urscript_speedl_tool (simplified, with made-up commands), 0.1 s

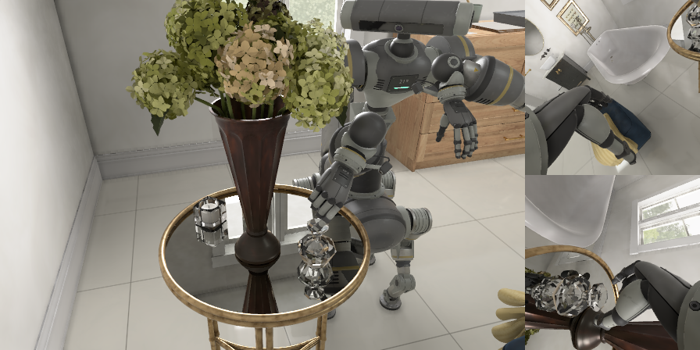R 105 469 664, -48 87 13, -26 0 -97, 40, tips 13 3 105, 13 75 106, 5 36 62, -8 33 54, -18 33 49. L 468 435 916, 0 100 0, -15 0 99, 81, tips 13 10 103, 18 -89 104, 3 -90 105, -11 -90 102, -24 -88 86. Camera 1437, -1 48 87, 100 2 0

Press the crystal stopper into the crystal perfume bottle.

right: speedl(in_tool([-0.004, -0.001, -0.008, 0.00, 0.00, 0.00]), a=5)
right: rq_move(126)
right: set_thumb([0.000, 0.000, 0.000])
right: set_index([0.000, 0.000, 0.000])
right: set_middle([0.000, 0.000, 0.000])
right: set_ring([0.000, 0.000, 0.000])
right: set_little([0.000, 0.000, 0.000])
left: speedl(in_tool([0.000, 0.000, 0.000, 0.00, 0.00, 0.00]), a=5)
left: rq_move(0)
left: set_thumb([0.000, 0.000, 0.000])
left: set_index([0.000, 0.000, 0.000])
left: set_middle([0.000, 0.000, 0.000])
left: set_ring([0.000, 0.000, 0.000])
left: set_little([0.000, 0.000, 0.000])
